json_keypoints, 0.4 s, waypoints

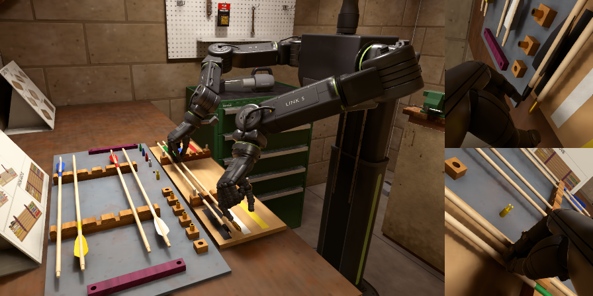R 609 -62 48, 1 0 -100, 100 1 1, 0, tips 12 36 105, 21 41 105, 5 44 106, -8 34 52, -18 33 47. L 592 312 66, -14 47 -87, -99 -7 12, 25, tips 13 -13 104, 12 -66 105, 5 -36 62, -8 -34 55, -18 -33 50. Base. Camera 883 832 445, -40 -84 -36, -91 42 1
{"right": {"points": [608.0, -62.8, 167.7, 598.8, -62.3, 47.6, 618.8, -62.1, 47.8], "thumb": [11.5, 35.8, 104.8], "index": [20.8, 40.8, 105.2], "middle": [5.3, 43.7, 105.6], "ring": [-8.1, 33.9, 51.9], "little": [-18.0, 33.0, 47.3]}, "left": {"points": [609.0, 255.3, 170.5, 569.9, 310.4, 68.8, 614.6, 313.6, 63.3], "thumb": [12.8, -13.2, 104.2], "index": [12.2, -65.6, 105.3], "middle": [4.8, -36.4, 62.1], "ring": [-7.9, -34.0, 55.2], "little": [-18.1, -33.3, 49.8]}, "base": [0.0, 0.0, 0.000]}

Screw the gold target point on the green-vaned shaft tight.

{"right": {"points": [608.8, -63.0, 150.3, 598.2, -63.3, 30.3, 618.2, -63.0, 30.2], "thumb": [13.1, 44.9, 102.1], "index": [18.1, 35.2, 103.3], "middle": [4.9, 39.6, 104.2], "ring": [-8.2, 34.0, 52.1], "little": [-17.8, 33.0, 47.7]}, "left": {"points": [628.6, 276.5, 178.3, 568.0, 311.0, 78.0, 611.0, 314.6, 63.6], "thumb": [13.1, -13.2, 104.2], "index": [12.6, -65.9, 105.3], "middle": [5.2, -36.0, 61.8], "ring": [-7.9, -34.2, 54.8], "little": [-17.1, -33.1, 49.8]}, "base": [0.1, 0.0, 0.000]}
